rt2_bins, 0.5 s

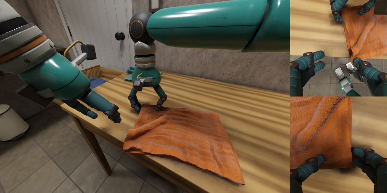R 470 -9 827, -7 -5 -100, 23 97 -7, 55, tips 0 -36 145, 12 35 146, -12 35 147. L 364 97 894, 27 -28 -92, -47 -87 13, 54, tips 0 36 145, 12 -35 146, -12 -35 146. Base. Head 0 34. Camera 197 0 1060, 83 0 -57, 0 -100 0

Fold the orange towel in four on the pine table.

0 128 128 123 128 128 128 144 128 128 128 128 128 128 128 128 128 128 128 128 128 128 128 144 128 128 128 128 128 128 128 128 128 128 128 128 128 128
